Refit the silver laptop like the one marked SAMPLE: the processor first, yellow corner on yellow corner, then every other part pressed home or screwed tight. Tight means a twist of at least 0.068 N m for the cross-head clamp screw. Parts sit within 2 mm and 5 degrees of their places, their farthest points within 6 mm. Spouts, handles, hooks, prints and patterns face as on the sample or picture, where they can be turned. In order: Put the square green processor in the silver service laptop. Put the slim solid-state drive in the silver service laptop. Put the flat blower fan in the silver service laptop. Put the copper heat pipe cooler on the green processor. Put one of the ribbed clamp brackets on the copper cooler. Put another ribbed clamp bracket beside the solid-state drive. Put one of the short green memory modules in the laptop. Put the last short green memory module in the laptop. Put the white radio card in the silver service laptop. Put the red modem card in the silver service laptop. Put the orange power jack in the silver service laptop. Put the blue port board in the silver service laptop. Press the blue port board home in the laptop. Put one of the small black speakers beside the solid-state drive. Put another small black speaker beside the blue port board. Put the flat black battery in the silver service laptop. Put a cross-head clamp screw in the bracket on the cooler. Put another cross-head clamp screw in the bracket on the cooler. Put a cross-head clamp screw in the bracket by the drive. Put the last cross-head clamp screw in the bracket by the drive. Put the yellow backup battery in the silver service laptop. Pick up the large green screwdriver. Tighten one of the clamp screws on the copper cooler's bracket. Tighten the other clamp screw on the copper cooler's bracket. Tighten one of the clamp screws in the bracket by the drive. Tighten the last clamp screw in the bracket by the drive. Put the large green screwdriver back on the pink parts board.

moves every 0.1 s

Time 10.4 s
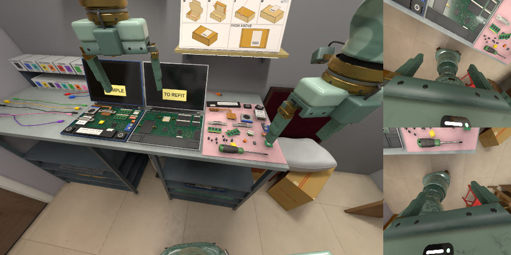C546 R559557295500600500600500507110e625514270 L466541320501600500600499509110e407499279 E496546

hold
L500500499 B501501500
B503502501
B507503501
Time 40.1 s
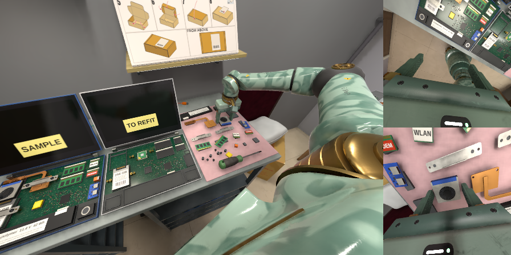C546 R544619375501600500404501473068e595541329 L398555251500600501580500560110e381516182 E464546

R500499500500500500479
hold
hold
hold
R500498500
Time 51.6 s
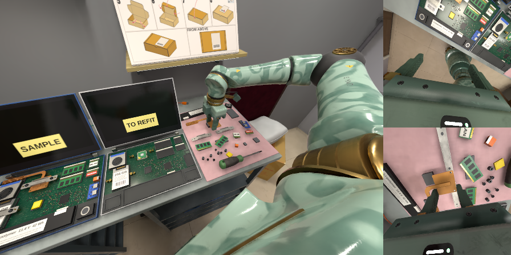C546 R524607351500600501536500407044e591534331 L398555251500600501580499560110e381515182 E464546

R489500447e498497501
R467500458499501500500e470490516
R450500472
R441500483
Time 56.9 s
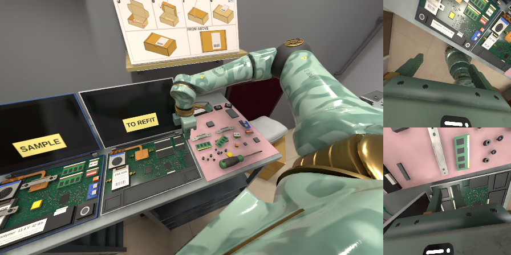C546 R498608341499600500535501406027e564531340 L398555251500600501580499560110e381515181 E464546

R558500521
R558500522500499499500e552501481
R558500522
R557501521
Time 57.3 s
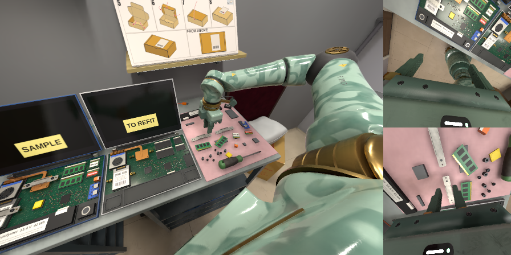C546 R522609351499600500536500407027e587534333 L397556251500600501580499560110e380516182 E464546

R555502521
R550504520
R537508514
R522512508
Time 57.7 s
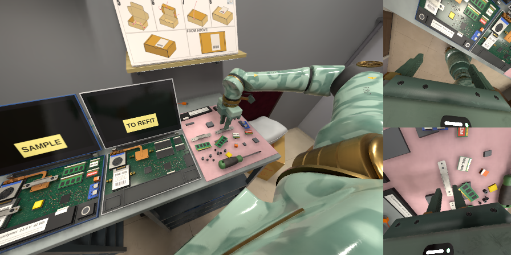C546 R540611358500600500536500407027e601538324 L398556251500600501580499560110e380516182 E464546

R510508503
R503503501500500499500
hold
hold
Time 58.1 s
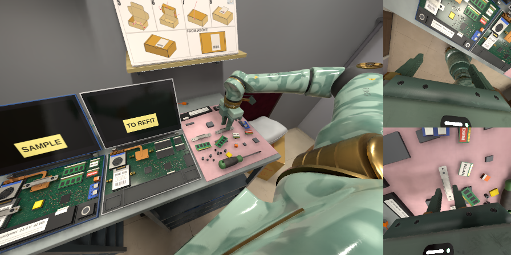C546 R542613358501600500536499407027e602539323 L398556251500600501580499560110e380516182 E464546

R501504500500499500500
R501509500
R500511499
R500510499
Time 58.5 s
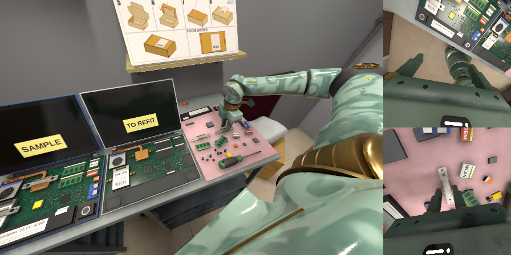C546 R542617358501600499537499407027e602539324 L398556251500600501580500560110e380516182 E464546

R500506500
hold
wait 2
R500499500500500500481
hold
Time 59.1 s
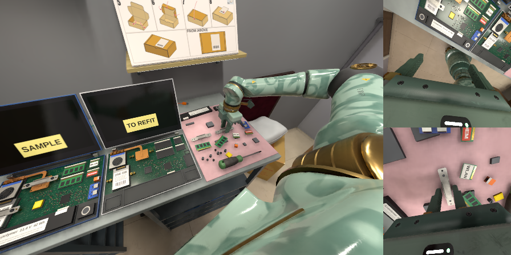C546 R542618358501600499536499407017e601540324 L398556251500600501580500560110e381516182 E464546

hold
hold
R500493499
R500482499
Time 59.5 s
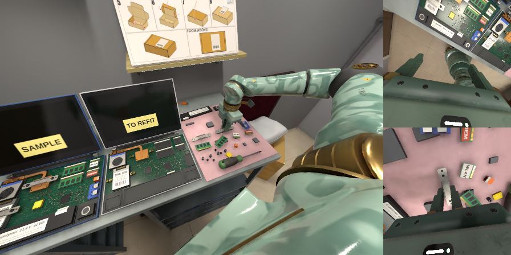C546 R542616358501600500536499407017e601539324 L398556251500600501580500560110e381516182 E464546

R489477495
R469479487
R451486482
R443494479
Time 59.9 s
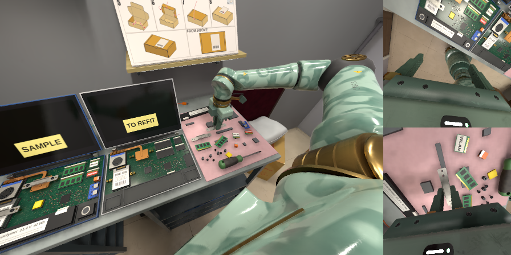C546 R527608352501600500536499407017e595536329 L398556251500600501580500560110e381516182 E464546

R440499477500501500500
R439500476
R439500476
R439500477
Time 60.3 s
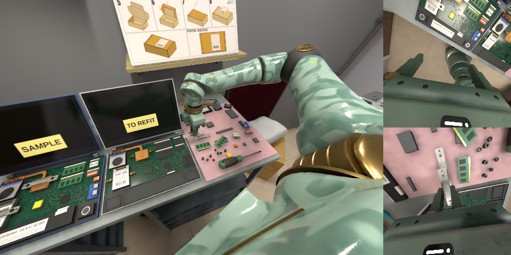C546 R500608342502600500536499407017e572534339 L398556251500600501580500560110e381516182 E464546

R439500477e439496511
R439499478500501501500e439497506
R439499478
R439500477
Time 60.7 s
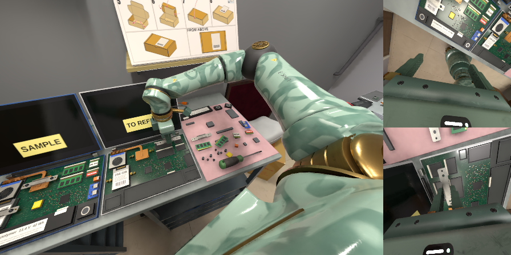C546 R473608332502600500535499406017e545533341 L398555251500600501580500560110e381515182 E464546

R440501478
R442502479
R452506482500501501500
R469512489
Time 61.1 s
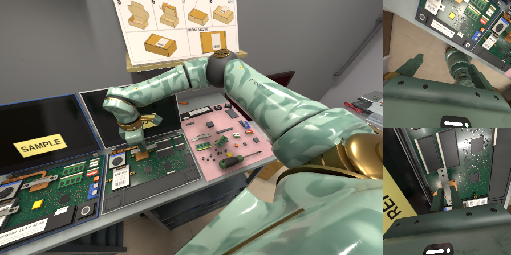C546 R451610323502600500534499406017e521536336 L398555251500600501580500560110e381515182 E464546

R485513495
R496507500
R500502500
hold
hold
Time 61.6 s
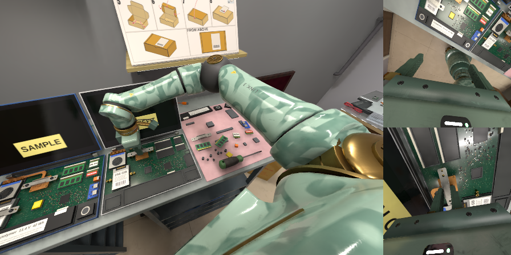C546 R449613322501600500534500406017e517538334 L398555251500600501580500560110e381516182 E464546

R501501500500499501500
R501503500
R501504500
R500503500
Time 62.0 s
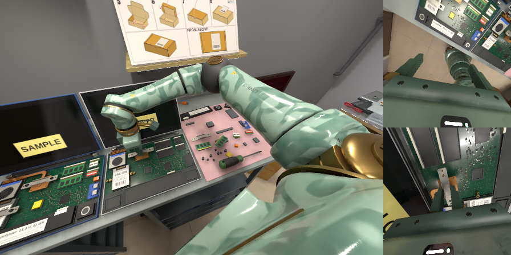C546 R449614322500600500535500406017e517539334 L398555251500600501580499560110e381516182 E464546

R500501500
hold
hold
R501501500
R501502500
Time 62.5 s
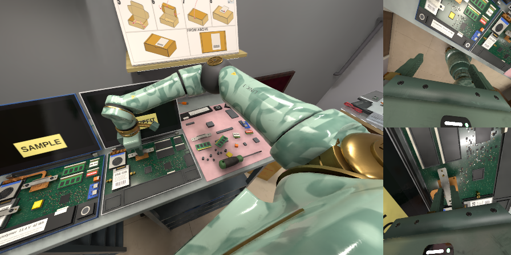C546 R449615323500600500535500406017e517540334 L398555251500600501580499560110e381516182 E464546

R500502500
R500502500
hold
R501500500501500500510
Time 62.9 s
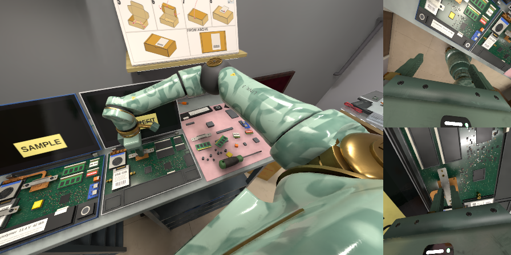C546 R449616323500600500535500406017e517540334 L398555251500600501580499560110e381516182 E464546

R501500500500500500505
hold
hold
hold
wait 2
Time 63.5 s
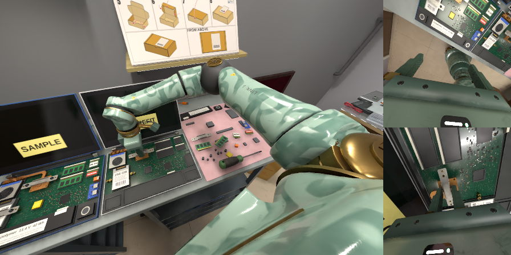C546 R449616323500600500535500406022e517540334 L398555251500600501580499560110e381516182 E464546

R500489499
R504480501501500500505
R522481507
R541488515
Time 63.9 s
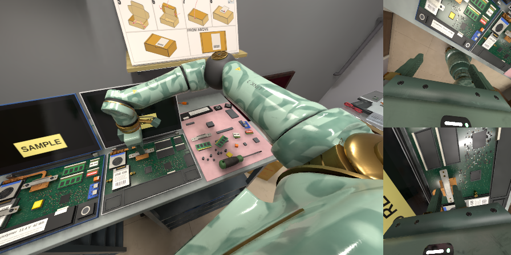C546 R453610324500600501535501406027e522536336 L398555251500600501580499560110e381516182 E464546

R553494520499499500500
R558498521
R558499521
R558500521
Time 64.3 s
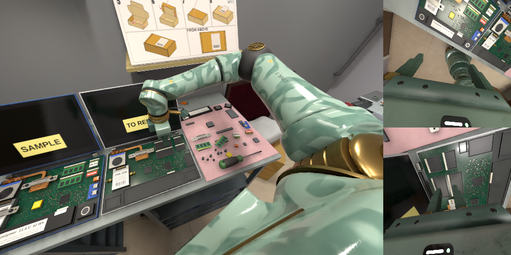C546 R477608333500600500536500407027e546533342 L398555251500600501580499560110e381516182 E464546

R558500521
R559501521
R556501520
R552503518
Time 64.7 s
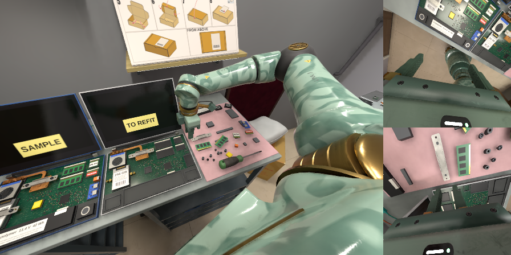C546 R501608342499600500536500407027e571533339 L398555251500600501580499560110e381516182 E464546

R538508513
R522512508
R510509504
hold
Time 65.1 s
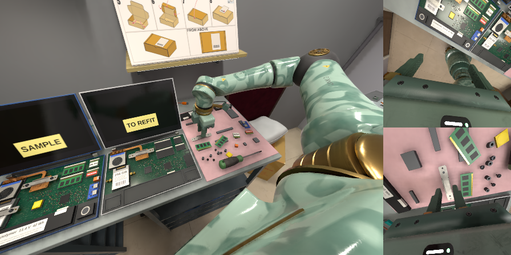C546 R512612346500600500536500407027e581536336 L398555251500600501580499560110e381516182 E464546

hold
hold
R501505499500499500500
R501510499
R500511500
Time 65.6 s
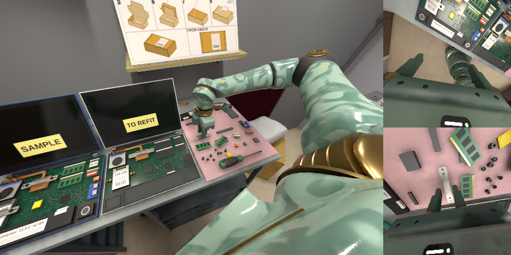C546 R513615346500600500536500407027e580536336 L398555251500600501580500560110e381516182 E464546

R500509500
R500505500
R501502499
hold
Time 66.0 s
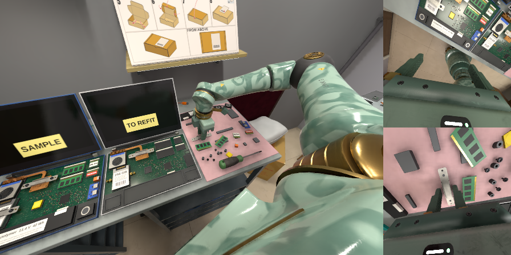C546 R513617346500600500536500407027e580538337 L398555251500600501580500560110e381516182 E464546

hold
R500499500500500499481
hold
hold
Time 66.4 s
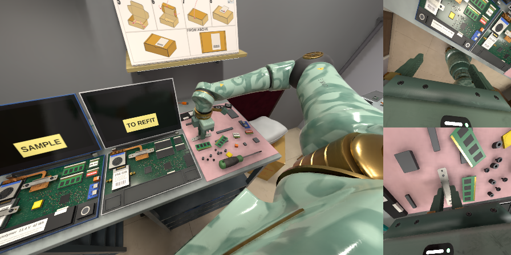C546 R513617346501600500536499407017e579537337 L398555251500600501580500560110e381516182 E464546

hold
R500498499
R500490500
R498481498
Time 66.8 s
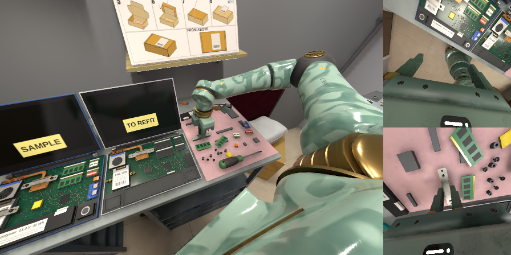C546 R512614346501600500536499407017e580537337 L398555251500600501580500560110e381516182 E464546

R485477490
R470479480
R458487473
R452495470e451493511
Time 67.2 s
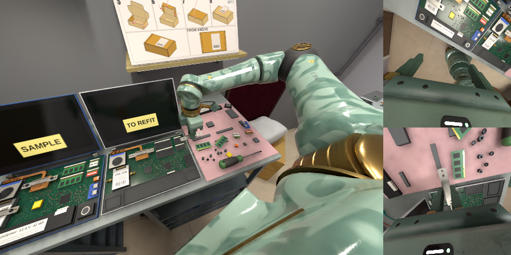C546 R498607337502600500536499407017e570533339 L398555251500600501580500560110e381516182 E464546

R450500468500501501500
R449500468
R450500467
R449500467
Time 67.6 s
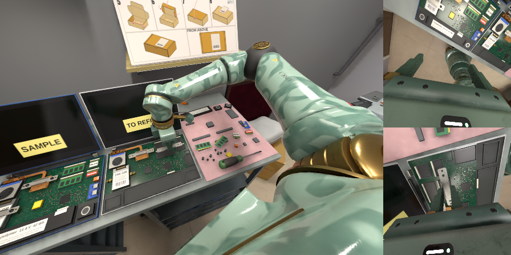C546 R476608323501600500536500407017e546533341 L398555251500600501580500560110e381516182 E464546

R449500468
R449500468500501501500
R449500468
R450500468
